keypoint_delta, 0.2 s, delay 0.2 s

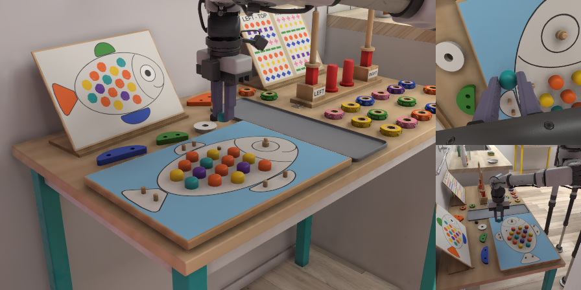R 8 354 992, -1 100 1, 69 1 -73, 23. Base. Camera 1200, 0 40 92, 100 1 0

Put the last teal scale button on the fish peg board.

R492502447515501482484500516 B500500500
